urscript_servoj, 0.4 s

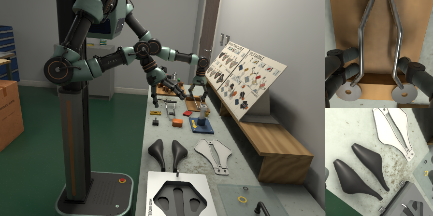R joints -28 27 143 7 -81 53, 380 -301 207, 55 -11 -83, 68 -51 52, 126, tips 0 -75 146, 12 74 147, -12 74 147. L joints 39 -1 45 0 -83 1, 606 232 50, 0 0 -100, -100 -1 0, 49, tips 0 33 146, 12 -33 147, -12 -33 147. Torso joints 858. Base. Camera 304 -1255 557, 5 93 -38, 100 -2 9
servoj([-0.4901, 0.4626, 2.5022, 0.1152, -1.4198, 0.9311]) # right
rq_move(0) # right
set_thumb([0.000, -0.075, 0.146]) # right
set_index([0.012, 0.074, 0.147]) # right
set_middle([-0.012, 0.074, 0.147]) # right
servoj([0.6722, -0.0099, 0.7844, -0.0087, -1.4500, 0.0131]) # left
rq_move(156) # left
set_thumb([0.000, 0.033, 0.146]) # left
set_index([0.012, -0.033, 0.147]) # left
set_middle([-0.012, -0.033, 0.147]) # left
set_torso([0.858])
set_base([0.000, 0.000, 0.0000])

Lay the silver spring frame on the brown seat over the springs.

servoj([-0.4918, 0.4647, 2.5030, 0.1155, -1.4184, 0.9334]) # right
servoj([0.6626, -0.0108, 0.8289, -0.0096, -1.4848, 0.0134]) # left
rq_move(194) # left
set_thumb([0.000, 0.009, 0.138]) # left
set_index([0.012, -0.014, 0.142]) # left
set_middle([-0.012, -0.014, 0.143]) # left
set_base([0.000, 0.000, -0.0001])
